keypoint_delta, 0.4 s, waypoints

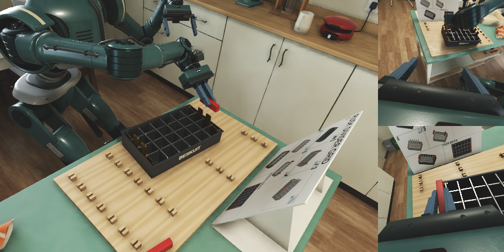R 132 495 743, 55 58 -60, -74 1 -67, 15. L 19 404 1099, 28 56 -78, -94 0 -33, 110. Base. Camera 633, 8 63 77, 99 -12 0

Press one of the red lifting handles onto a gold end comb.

R491514495486501489508500509 L500500500500500501500499501 B500500500
